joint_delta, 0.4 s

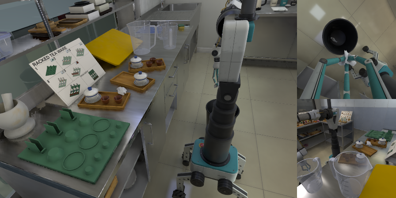R joints 38 99 -112 104 98 -24 -112, 36 -596 599, -16 19 -97, -20 95 22, 0, tips 0 -6 201, 6 4 201, -6 4 201. Torso joints 337. Base. Camera 73 849 1475, 33 -74 -59, -93 -35 -9

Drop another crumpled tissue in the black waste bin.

R435395440391444592626513t500516494i482489491m518488492
